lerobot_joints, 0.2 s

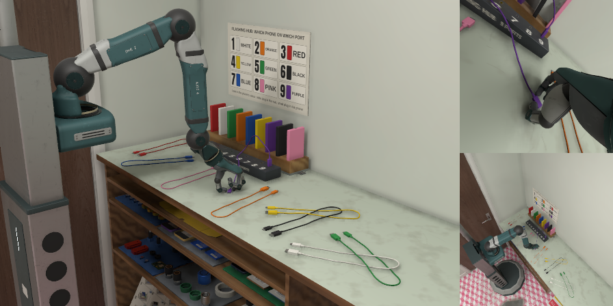R joints 20 61 118 -34 0, 507 -144 -5, -2 1 -100, 94 -34 -2, 8, tips 18 30 106, 18 62 107, 6 44 67. Torso joints 741. Base. Camera -550 -1573 732, 56 76 -32, 80 -60 -1
{"j1.pos": 19.7, "j2.pos": 60.6, "j3.pos": 117.9, "j4.pos": -34.4, "j5.pos": -0.1, "grip.pos": 8, "thumb_x.pos": 17.6, "thumb_y.pos": 30.1, "thumb_z.pos": 106.5, "index_x.pos": 18.3, "index_y.pos": 62.0, "index_z.pos": 106.8, "middle_x.pos": 6.4, "middle_y.pos": 43.9, "middle_z.pos": 66.7, "t1.pos": 741.4, "forward.pos": 0.0, "left.pos": 0.0, "turn_left.pos": 0.0}

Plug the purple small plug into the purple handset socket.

{"j1.pos": 19.8, "j2.pos": 61.0, "j3.pos": 117.6, "j4.pos": -34.2, "j5.pos": -0.2, "grip.pos": 1, "thumb_x.pos": 17.6, "thumb_y.pos": 35.0, "thumb_z.pos": 106.5, "index_x.pos": 18.3, "index_y.pos": 58.6, "index_z.pos": 108.0, "middle_x.pos": 6.4, "middle_y.pos": 44.0, "middle_z.pos": 74.6, "t1.pos": 741.2, "forward.pos": 0.0, "left.pos": 0.0, "turn_left.pos": 0.0}
